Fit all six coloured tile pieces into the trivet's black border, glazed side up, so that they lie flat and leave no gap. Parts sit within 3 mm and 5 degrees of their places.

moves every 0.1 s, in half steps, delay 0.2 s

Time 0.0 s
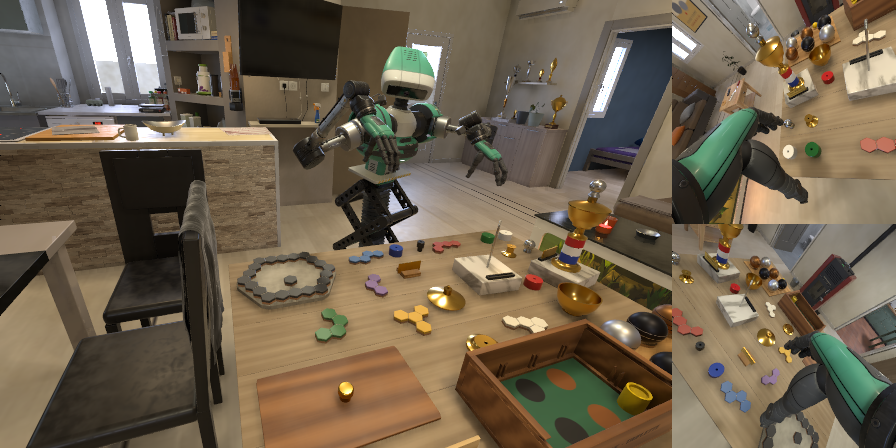C525 R536557483499600500568500427096t515488623i521606624m504606625r487607622l472604602e477566545 L641580533500600500432500573096t515512623i521394624m504394625r487393622l472396602e673551620

hold
Lm500502500
Li498500500m500519499r500511501l500502501
Li496500500m500544485r500542494l502524507
Li495500500m501554462r502563467l506554496
Lm502539457r503549448l507560468
Li498500500m502516471r502521458l505536455
Ll501510466
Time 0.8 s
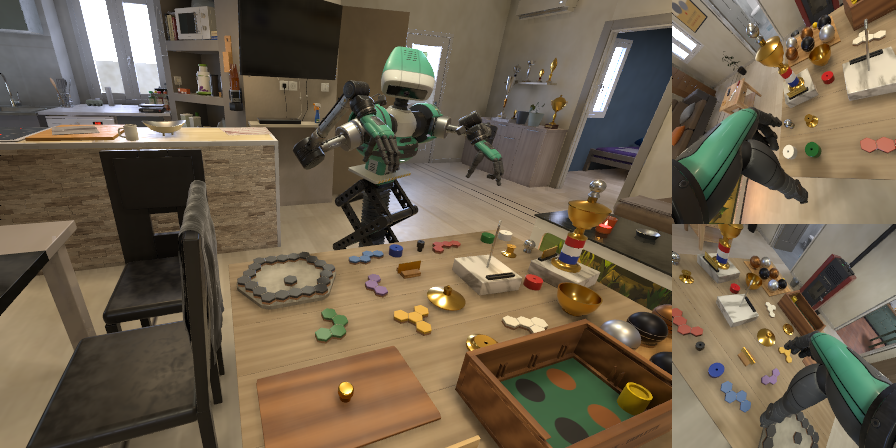C525 R536557483500600500568500427096t515488623i521606624m504606625r487607622l472604602e477566545 L641580533500600500432500573075t515512623i517395624m505448598r489452601l476440605e673551620

Lm500501494
Li500501500m500500495r500499495l500499495
R521492493 L493510496500506500500t500494502i500506502r500499496l501499497
R553480479 L480526486500518500500t500489501i500511501
R582468466 L470544476500530500500t500489501i500515501
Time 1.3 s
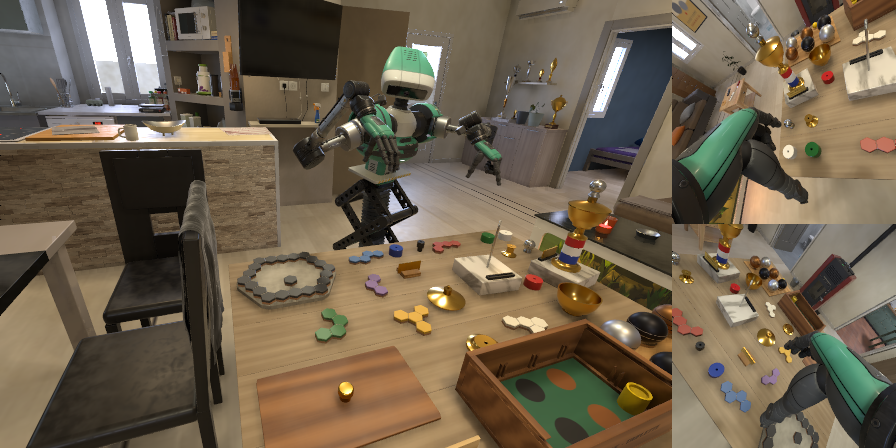C525 R536557483500600500568500427096t515488623i521606624m504606625r487607622l472604602e477566545 L641580533500600500432500574071t515512623i515396624m506456575r490460567l478461561e673551620

R601462459 L464556472500536500500t500489500i500511500
R598464462 L459564467500540500500t500489500i500509500
R579470469 L455568466498544500500t500491500i500504500
R549480480 L450570465498548500500t500496500i500504500
R521490493 L450570465498548500500t500501500i499500500e483526488
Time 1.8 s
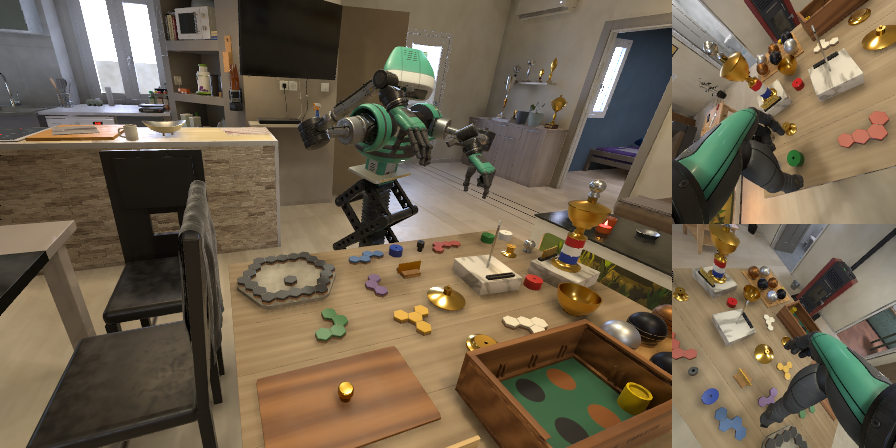C525 R557550475499600501568501427096t515488623i521606624m504606625r487607622l472604602e482547536 L633593527500600501456499590043t515494625i515414626m506456574r490460566l479461560e671557618

R504498499 L450570465498546500500t500494500i500507500m500500499r500500499l500500499
L450570465498546500500t500499500i500501500m499500500r500500499l500500499
R500500500500500498500 L450570465498546500500t500496500i501505500m500500499
L452568464498546500500t500501500i500497500m500500501r500500501l500500501
L457562467498542500500
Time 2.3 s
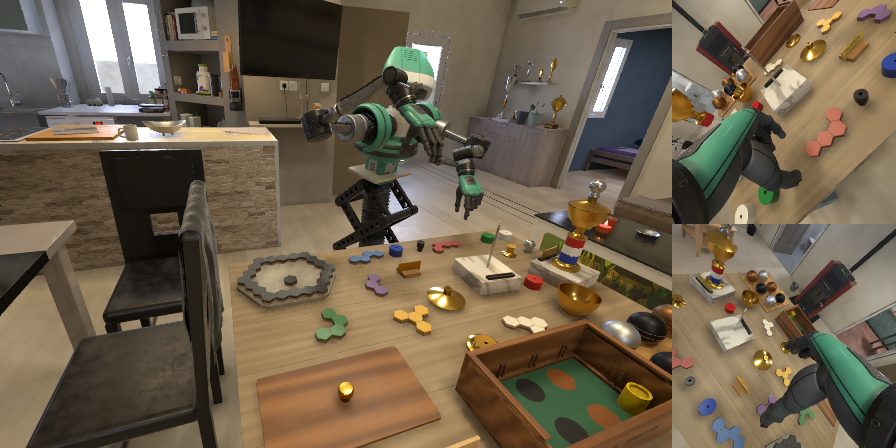C525 R561548473499600500568501427096t515488623i521606624m504606625r487607622l472604602e484540534 L620611518500600501495499600036t515489625i515419626m506456574r490460565l479461559e666564615

L462556470498538500500
L470548478500528500500
L481540488500516500500
L493526496498508500500
L500512498
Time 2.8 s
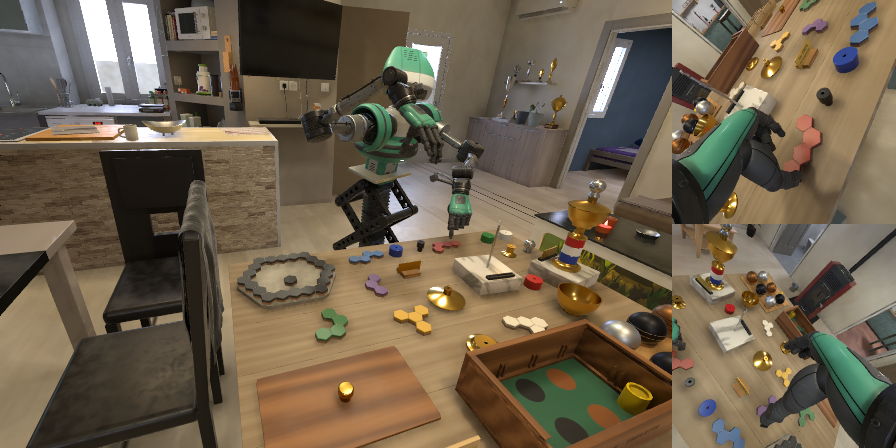C525 R561548473500600500568500427096t515488623i521606624m504606625r487607622l472604602e484540534 L610625510500600501527499596038t515490625i515416626m506456575r490460567l479461560e657570609

hold
hold
L498500500
L498512499
L495524495
L497530495
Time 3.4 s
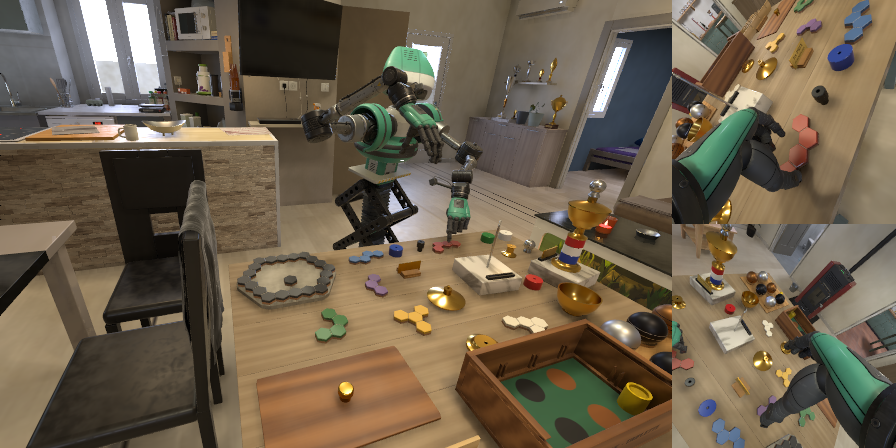C525 R561548473500600500568500427096t515488623i521606624m504606625r487607622l472604602e484540534 L610628510500600500529500596038t515490625i515416626m506456575r490460567l479461560e655572609

L498530499
L500520500
hold
hold
hold
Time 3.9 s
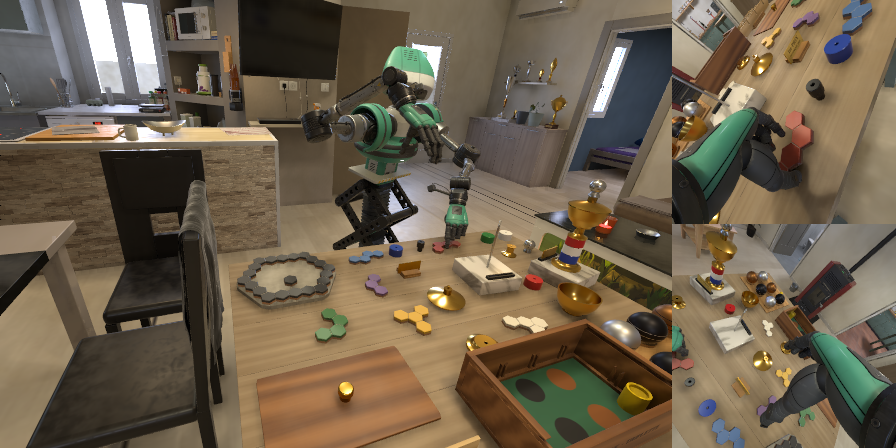C525 R561548473500600500568500427096t515488623i521606624m504606625r487607622l472604602e484540534 L609635509500600500529500596038t515490625i515416626m506456575r490460567l479461560e653575608

hold
L500500502
L500504502
L502506501e501496498
L502508500
L500508500
L498510500
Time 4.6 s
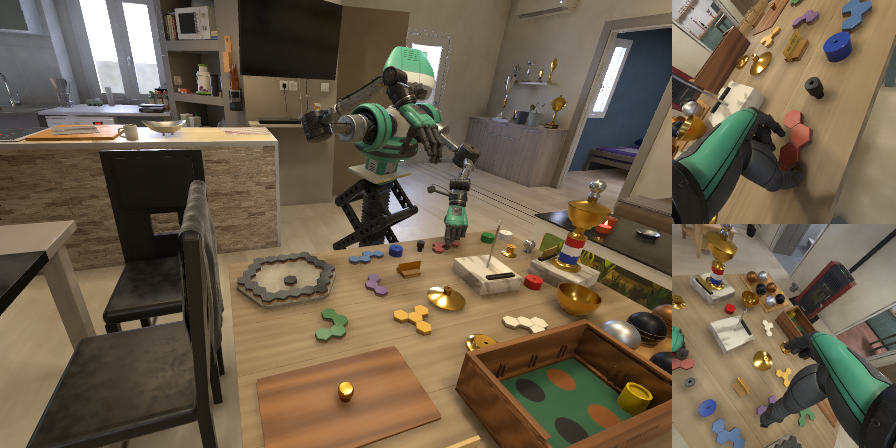C525 R561548473500600500568500427096t515488623i521606624m504606625r487607622l472604602e484540534 L609635509500600500529500596038t515490625i515416626m506456575r490460567l479461560e653575608

L500510500
L500510500
L500500502
hold
hold
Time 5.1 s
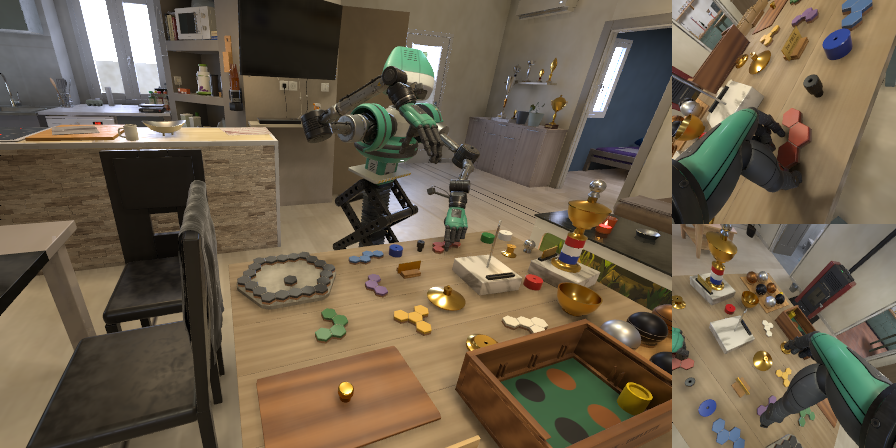C525 R561548473500600500568500427096t515488623i521606624m504606625r487607622l472604602e484540534 L609637509500600500529500596039t515490625i515416626m506456575r490460567l479461560e652575608

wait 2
Lt499499500
L500498500
L499496502502502501500
L499494506t500498500i500502500
Lt500493500i500507500
Lt500489500i500511500
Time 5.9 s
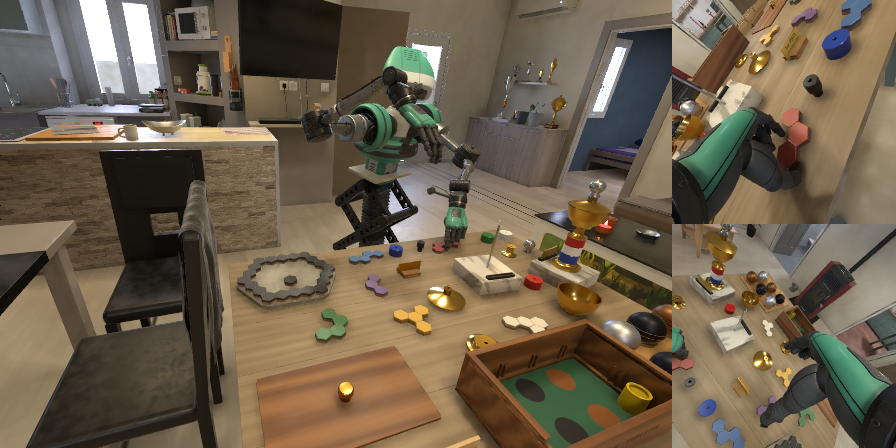C525 R561548473500600500568500427096t515488623i521606624m504606625r487607622l472604602e484540534 L609637510500600500529500596038t515489625i515416626m506456575r490460567l479461560e653575608

L498498500t500490500i500512500
Lt500490500i500513500
Lt500491500i500506500
Lt500500499i500503499
Lt501494498i501509498m500500499r500500499l500500499
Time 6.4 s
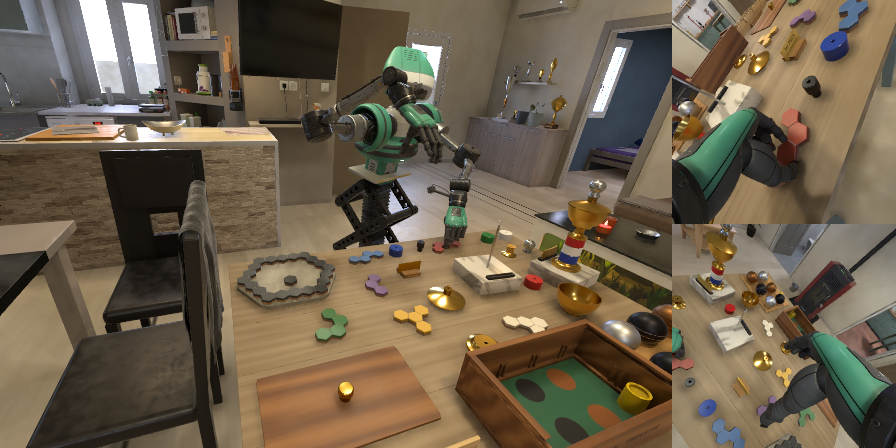C525 R561548473500600500568500427096t515488623i521606624m504606625r487607622l472604602e484540534 L609636510500600501530499595019t515478625i515430626m506456575r490460567l479461560e653575608

Lt501489497i502515496m500500497r500500497l501500497
Lt501483496i502517495
Lm500500497r500500497l501499497
Lt502483496m500500497r500500497l501500497
Lm500500497r500500497l500500498
Lm500500497r500500497l500500498
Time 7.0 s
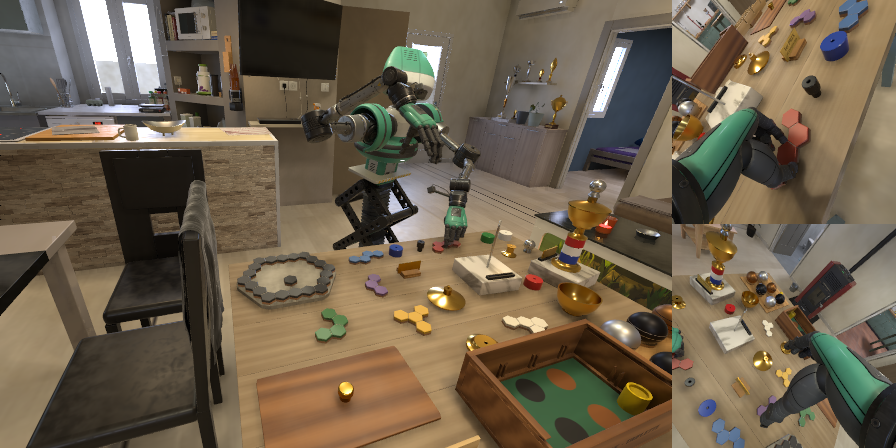C525 R561548473500600500568500427096t515488623i521606624m504606625r487607622l472604602e484540534 L609636510500600501530499595018t515477624i515433625m506456572r490460563l479461557e653575608

hold
Lt501483496m500500497r500499497l500499498
hold
Lm500500497r500499498l500499498
hold
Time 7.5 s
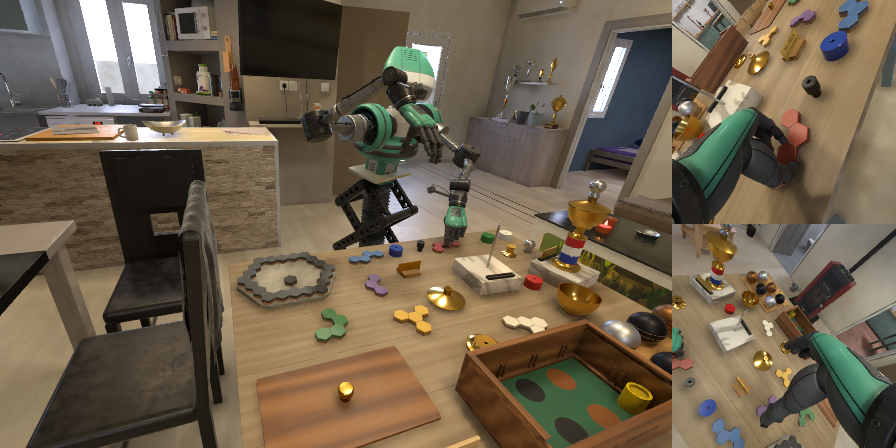C525 R561548473500600500568500427096t515488623i521606624m504606625r487607622l472604602e484540534 L609636510500600501530499595018t515477624i515432625m506456566r490460559l479460553e653575608

Lm500499498r500499499
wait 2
L512470516500510500500m500500499r499499499l500499499
L528442532500524498500
L557432558498544499500
L575442583500562500500
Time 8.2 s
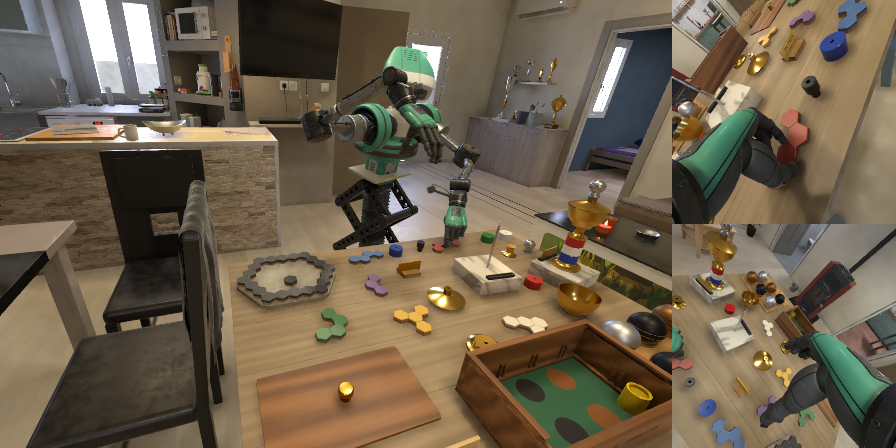C525 R561548473500600500568500427096t515488623i521606624m504606625r487607622l472604602e484540534 L609635511500600501532499595018t515477624i515432625m506455563r490458557l478459551e654575609

L592456599500572502500
L595464605500576502500
L596470607500576500500
L593470605502576500500e538486557
L590472602502574500500e532480546
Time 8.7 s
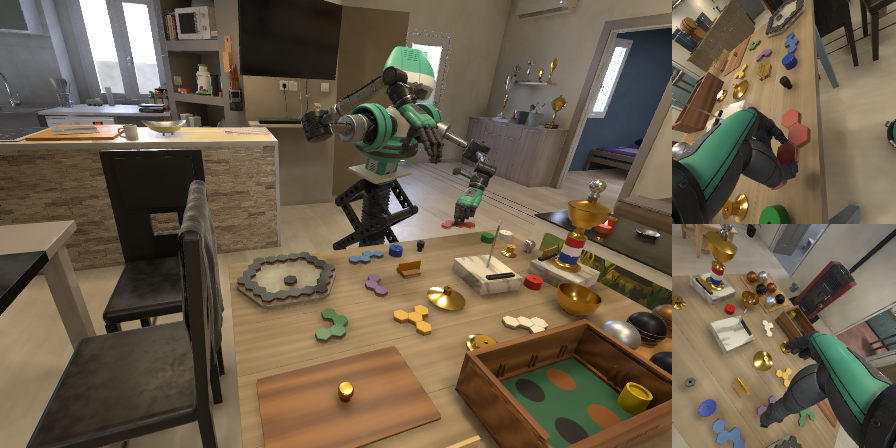C525 R562548473500600500568500427096t515488623i521606624m504606625r487607622l472604602e484540534 L628622531500600500574500567018t515477624i515432625m506455563r490458556l478458551e672571625

L587474594502570501500e525480537
L570480578502556501500e517486527
L553482557502542501500e511488518
L528488532502524500500
L512496514
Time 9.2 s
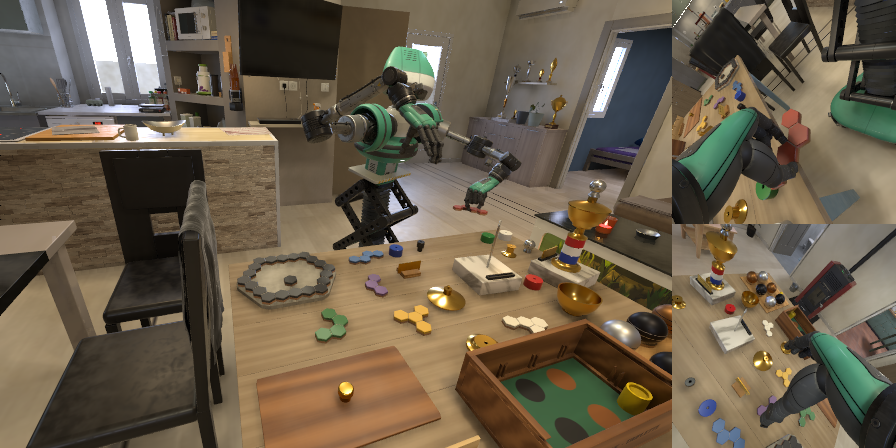C525 R561548473500600500568500427096t515488623i521606624m504606625r487607622l472604602e484540534 L649616555500600499599500514018t515477624i515432625m506455563r490458556l478458551e679568638

L502500501502502500500
hold
hold
L499498502 B501498498
B503492493
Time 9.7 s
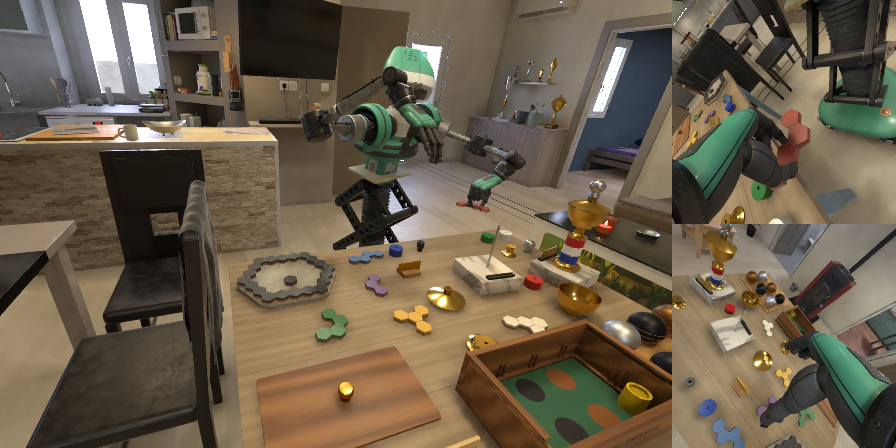C525 R561548473500600500568500427096t515488623i521606624m504606625r487607622l472604602e484540534 L653615559500600500600500504018t515477624i515432625m506455563r490458556l478458551e680567639

B506484484
B509474475
B511466467
B514457460
B516450453
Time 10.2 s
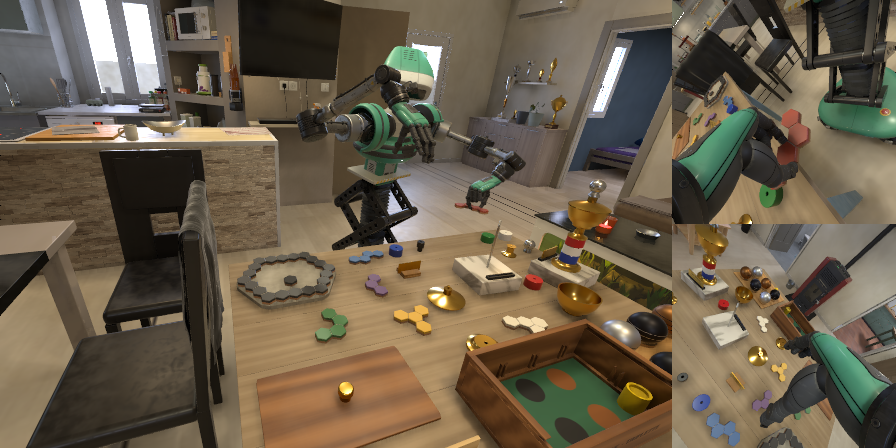C525 R553547469500600500565500424096t515488623i521606624m504606625r487607622l472604602e478540532 L648615551500600500600500500018t515477624i515432625m506455563r490458556l478458551e677567629

B518444446
B519439441
B520434437
B521431435
Lt500483496i503516496r500499500 B521429433
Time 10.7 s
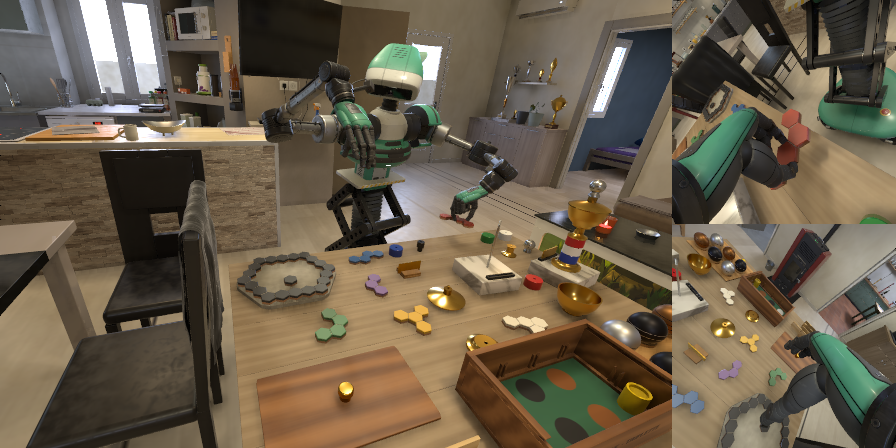C525 R510548450500600500551500414096t515488623i521606624m504606625r487607622l472604602e447540525 L618615515500600500599500483018t515477624i515432625m506455563r490458556l478458551e660567587

B521428432
B521428432
B521431433
B520434436
B519438441
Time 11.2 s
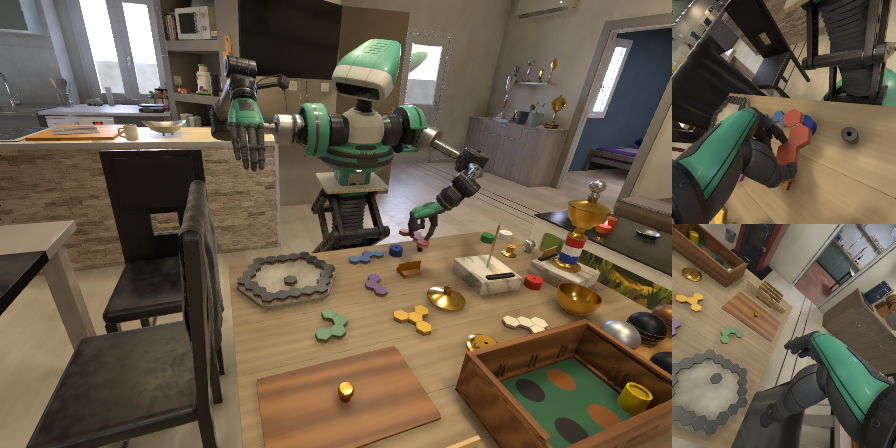C525 R447548437500600500530500404096t515488623i521606624m504606625r487607622l472604602e404540525 L567615475500600500592500460018t513477624i516432626m506455563r490457556l478458551e625567535

B518443446
Lt503484496 B516449451
B514456458
B512464466
B509473474
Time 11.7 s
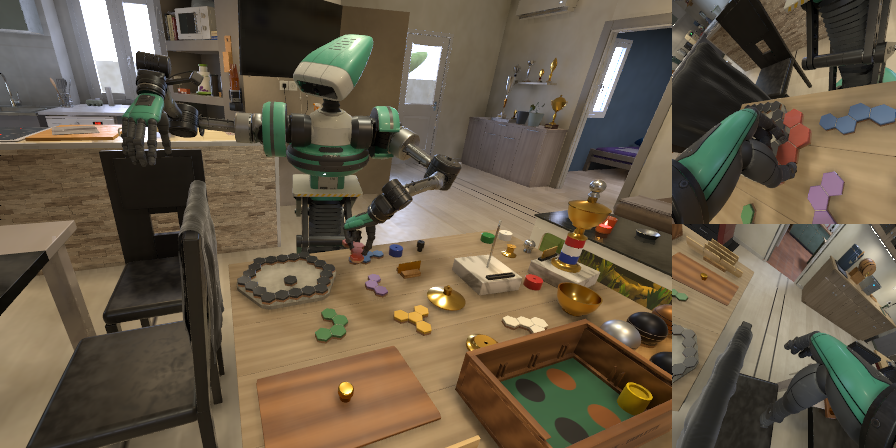C525 R391548438500600500509500400096t515488623i521606624m504606625r487607622l472604602e367540533 L516615451500600500582500442018t513477624i516432626m506455563r490457556l478458551e586567498

B506482482
B503491491
hold
hold
hold
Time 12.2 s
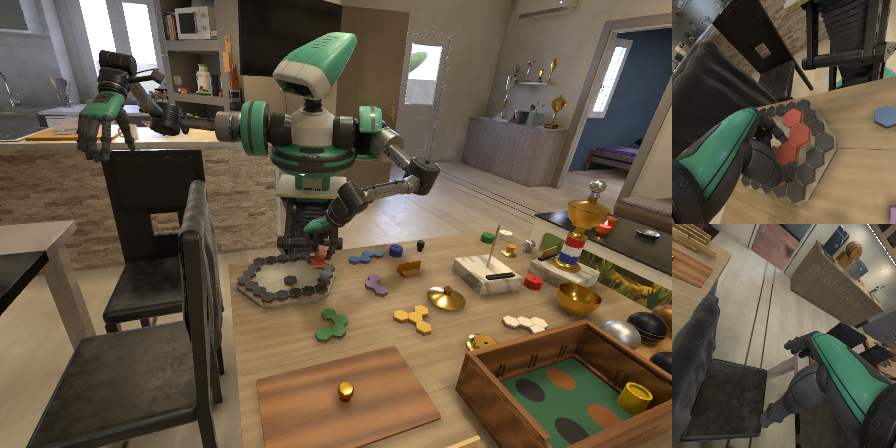C525 R368548442501600500501500400096t515488623i521606624m504606625r487607622l472604602e353540539 L494615444501600500577500436018t514477624i516432626m506455563r490457556l478458551e568567485

hold
Lt503484496i501517495
hold
L500498500
hold
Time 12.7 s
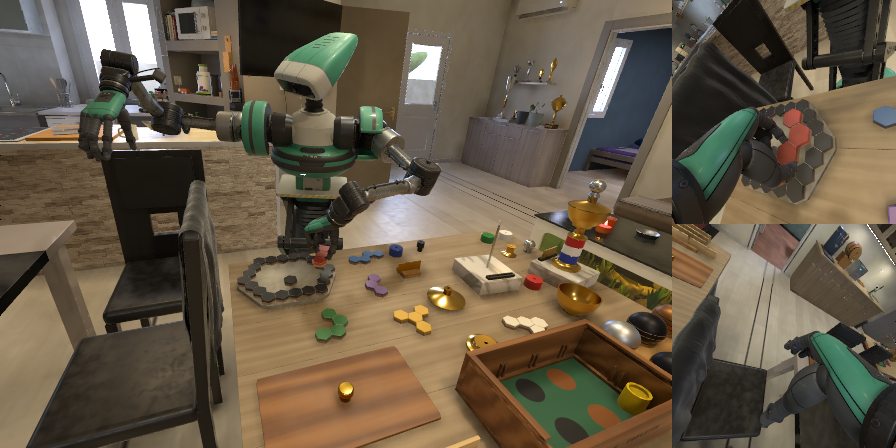C525 R369548442500600500501500400096t515488623i521606624m504606625r487607622l472604602e353540539 L495615445500600500577500436018t514477624i516432626m506455563r490457556l478458551e568567485

hold
hold
L485524499
L475548498500502500500
L475558498
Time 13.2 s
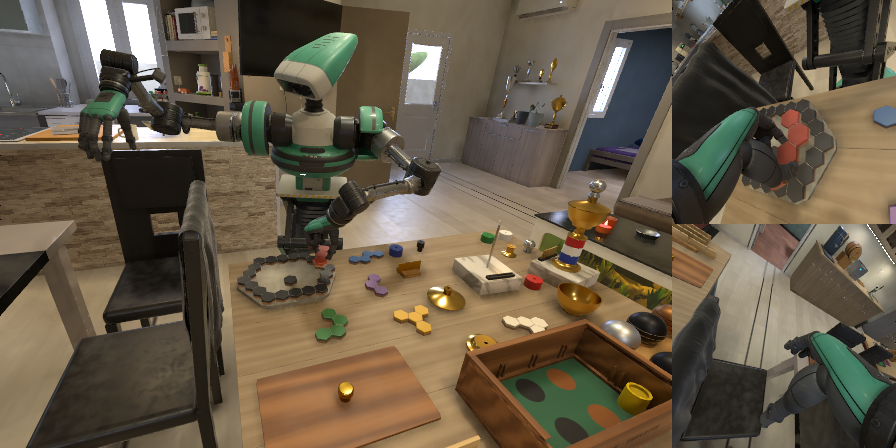C525 R369548442500600500501500400096t515488623i521606624m504606625r487607622l472604602e353540539 L495615444500600500577500436018t516477624i515432626m506455563r490457556l478458551e568567485

L483546496
L492528500
hold
hold
Lt500484496
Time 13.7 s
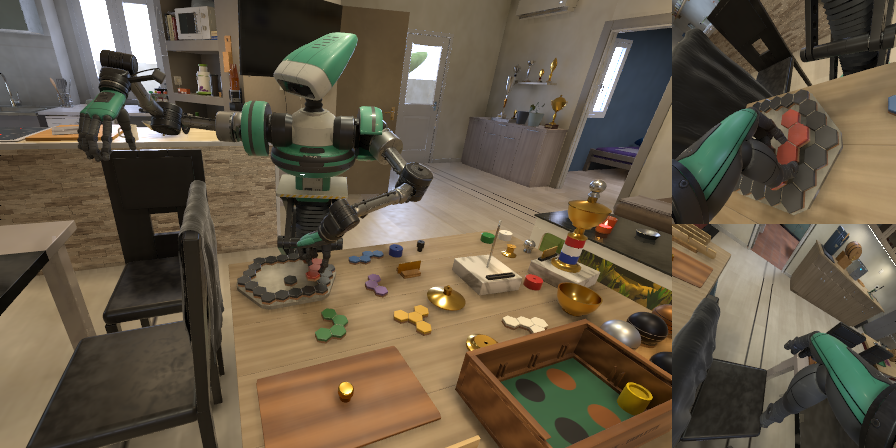C525 R369548442500600500501500400096t515488623i521606624m504606625r487607622l472604602e353540539 L490626444500600500576500435018t516477624i515432626m506455563r490457556l478458551e563572485

L500500500
L500502500502504500500
L500506502504508499500
L499508502506510499500
L499510502506506499500
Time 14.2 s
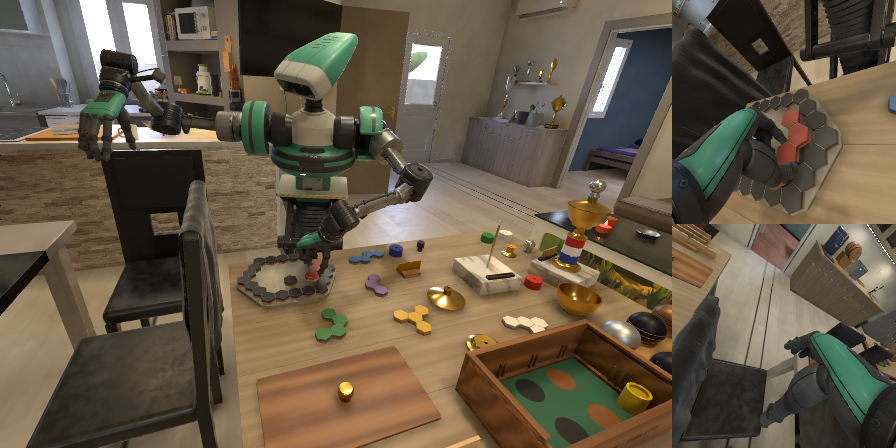C525 R369548442500600500501500400096t515488623i521606624m504606625r487607622l472604602e353540539 L490626444500600500575500434018t515477624i515432626m506455563r490457556l478458551e563572484

L498510500
L500510500
L500510502t501488498i502513497
Lt500496499i501504499
Lt500501500i500499500
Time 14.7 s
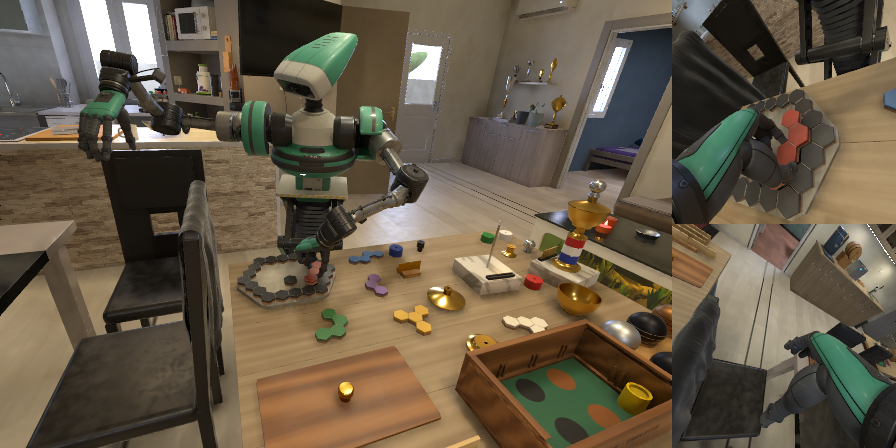C525 R369548442500600500501500400096t515488623i521606624m504606625r487607622l472604602e353540539 L490629444501600504573502431018t515477624i515432626m506455563r490457556l478458551e559573484

Lt500501500i500499500
Lt500502500i500499500
Lt500502500i500498500
Lt500504500i500496500m500500501
Lt500502500i500496500m500501505r500500503l500501501
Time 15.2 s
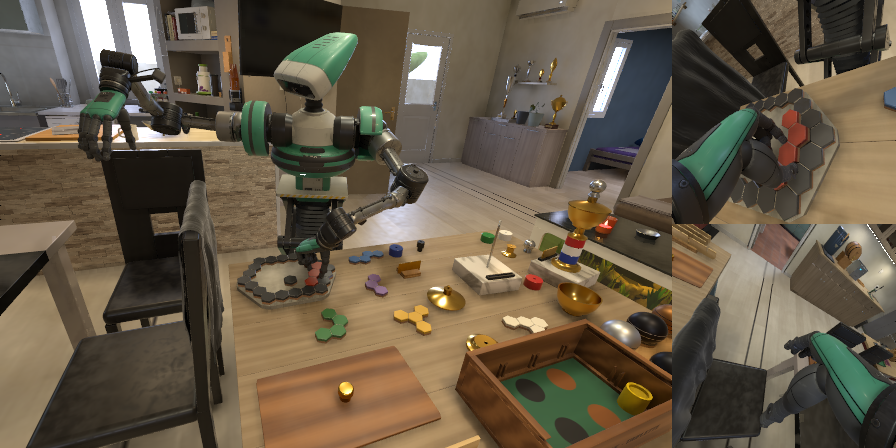C525 R369548442500600500501500400096t515488623i521606624m504606625r487607622l472604602e353540539 L490630444501600504573502431021t514479624i515430626m506455563r490457556l478458551e559573484

Lm500501506r500500504l501502505
Lm500500506r500503507l500502504
Lt501499500m500500506r500502505l501501506
Lm500500505r500501502
Lm500500502r500500502l501500503
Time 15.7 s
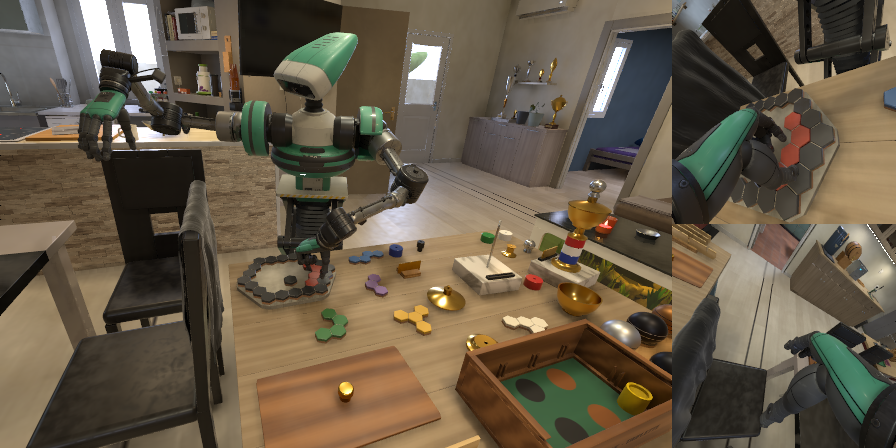C525 R369548442500600500501500400096t515488623i521606624m504606625r487607622l472604602e353540539 L490630444501600504573502431025t514481624i515426626m506456569r490458561l478460555e560573484

Lm500500502r500500502
Ll500500501
Lr500500501
hold
L507488496500492500500t500506500i500495500
L518468489500480500500t500511500i500489500
L536466479498460500500t500516500i500485500
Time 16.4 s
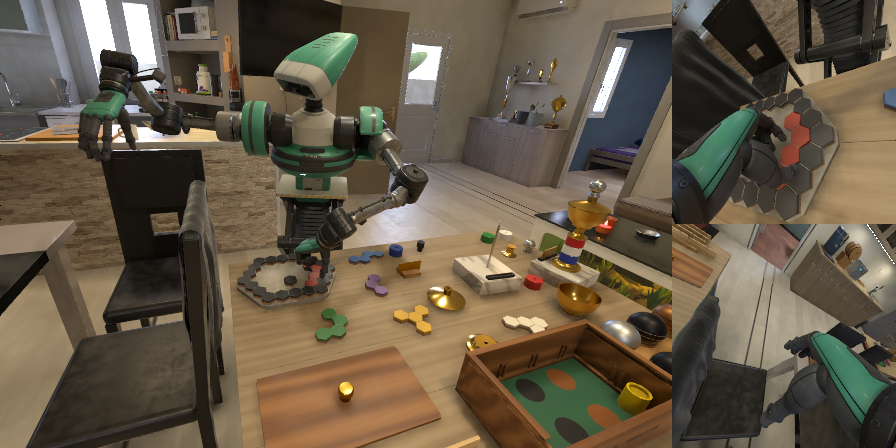C525 R369548442500600500501500400096t515488623i521606624m504606625r487607622l472604602e353540539 L490630444501600504573502431025t515481624i515425626m506457574r490459565l478461559e560573484

L554482468498440500500t500516500i500485499
L567496461500426500500
L572498456500420500500e575492546
L572500456498420500500e571488547
L570500456498420500500e565488548
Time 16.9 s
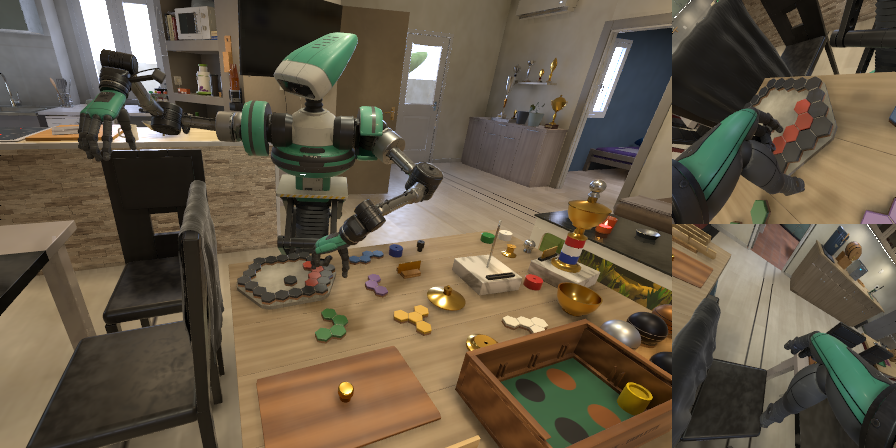C525 R369548442500600500501500400096t515488623i521606624m504606625r487607622l472604602e353540539 L502625437500600503596501471055t515501624i515406625m506457574r490459565l478461559e572572490

L570500458498420500500e556488546
L570498458498420500500e549484542
L570498456498422500500
L568500459500422500500
L568500457500420500500
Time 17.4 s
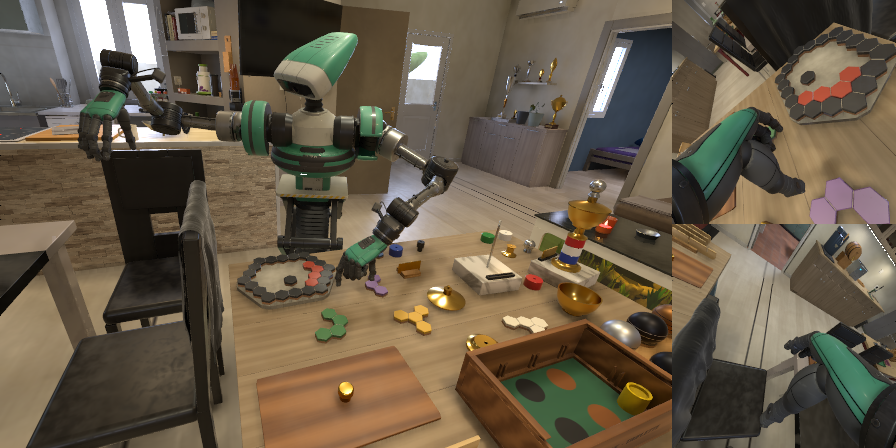C525 R369548442500600500501500400096t515488623i521606624m504606625r487607622l472604602e353540539 L519625426498600501592501540056t515502624i515405625m506457574r490459565l478461559e588569501

L570500456500420498500
L568500457498420499500
L568498457498420499500
L568500457500420500500
L570500456500418500500
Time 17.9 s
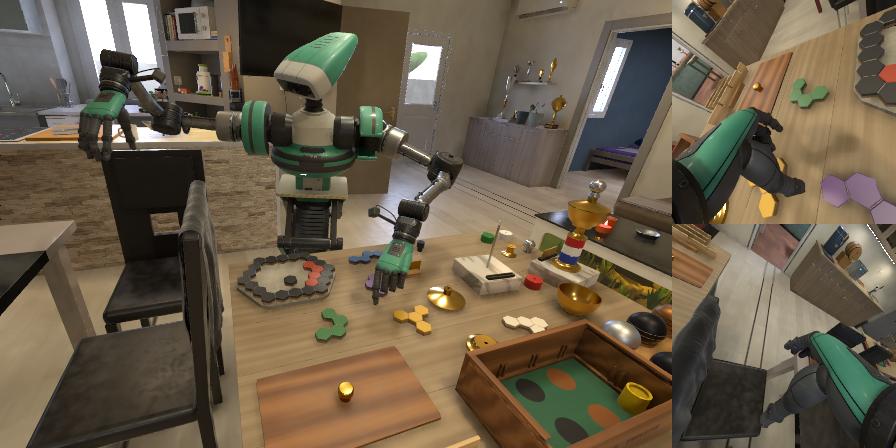C525 R369548442500600500501500400096t515488623i521606624m504606625r487607622l472604602e353540539 L537625415499600500545501589056t515502624i515405625m506457574r490459565l478461559e594566507

L568500459500420498500e485502479
L564500460501426498500
L552506467501438498500
L538516477502454500500
L521518487501472498500
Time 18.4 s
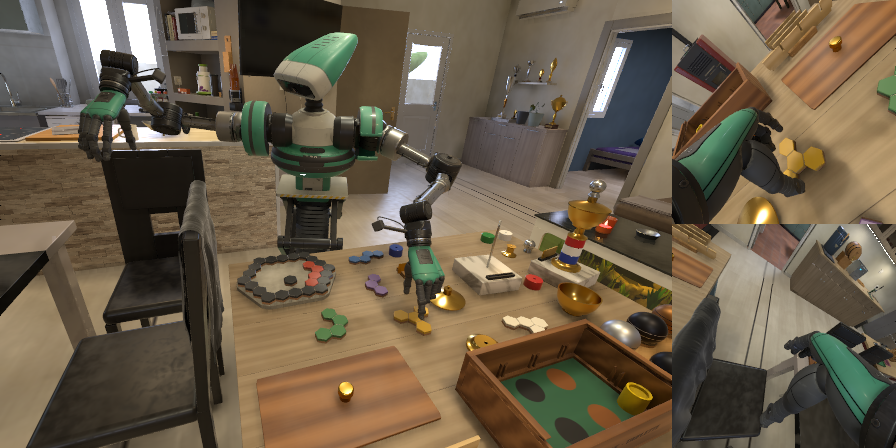C525 R369548442500600500501500400096t515488623i521606624m504606625r487607622l472604602e353540539 L554625404499600499480500598056t515502624i515405625m506457574r490459565l478461559e591566504

hold
L500502500
hold
L500500502500500500500
L500502502
L500516502
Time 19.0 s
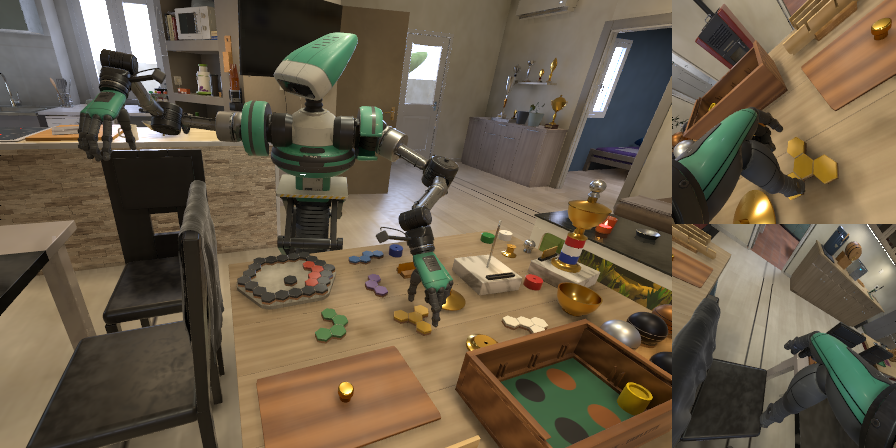C525 R369548442500600500501500400096t515488623i521606624m504606625r487607622l472604602e353540539 L558628402500600500464500593056t515502624i515405625m506457574r490459565l478461559e588568501

L499528502500502500500
L497534503
L498530500500502500500
L500526500
L500520500
